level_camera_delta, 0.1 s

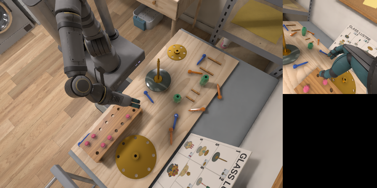R -95 599 219, 15 95 27, 90 -2 -43, 51, tips 13 8 105, 20 71 105, 5 71 105. Base. Camera 804, -8 92 38, 100 8 0

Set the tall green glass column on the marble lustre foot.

R574522525512492493502t500499500i500501500m500500500 B500500500
